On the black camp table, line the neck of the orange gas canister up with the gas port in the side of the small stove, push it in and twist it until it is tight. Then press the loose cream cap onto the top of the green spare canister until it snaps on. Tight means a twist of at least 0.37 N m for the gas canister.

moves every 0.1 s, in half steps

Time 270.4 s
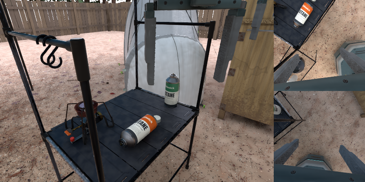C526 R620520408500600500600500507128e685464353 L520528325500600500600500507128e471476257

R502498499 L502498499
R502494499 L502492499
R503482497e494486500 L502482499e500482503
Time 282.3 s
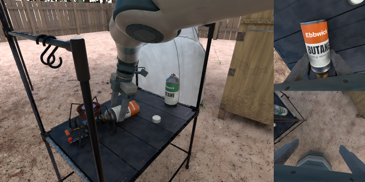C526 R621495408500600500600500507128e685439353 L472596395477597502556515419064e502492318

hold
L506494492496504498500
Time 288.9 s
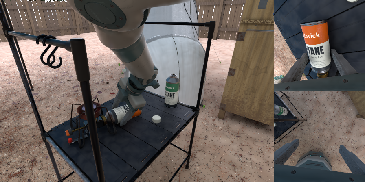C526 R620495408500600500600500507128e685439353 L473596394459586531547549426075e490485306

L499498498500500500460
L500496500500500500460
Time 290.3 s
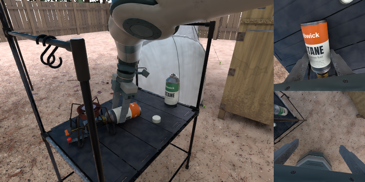C526 R620495408500600500600500507128e685439353 L473596393479598500553512416065e502491318

hold
hold
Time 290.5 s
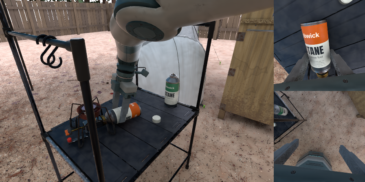C526 R620495408500600500600500507128e685439353 L473596393479598499553511416065e503491318

hold
L502496499500500500510
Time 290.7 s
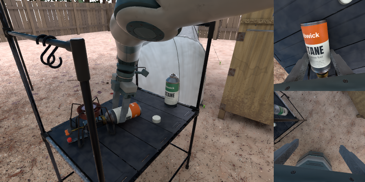C526 R620495408500600500600500507128e685439353 L473596393480598499553510416065e503491318

L502496499500500500509
hold
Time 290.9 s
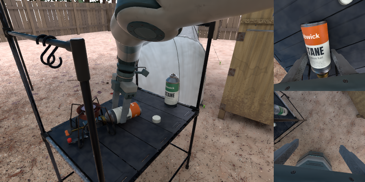C526 R621495408500600500600500507128e685439353 L474596393480598499553510416074e503491319

L499496498508500506500
L499496498519500513500
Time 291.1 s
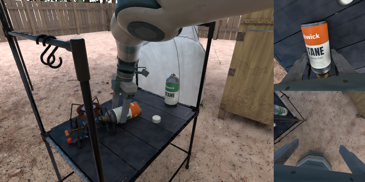C526 R621495408500600500600500507128e685439353 L474596393479598500553511416074e502491318

L499496498527500519500
L500496500533500522500e459468462
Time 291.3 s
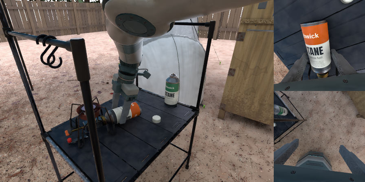C526 R620495408500600500600500507128e685439353 L473596393474596507552520417074e498489314

L501494502534500521500
L503496500534500521500
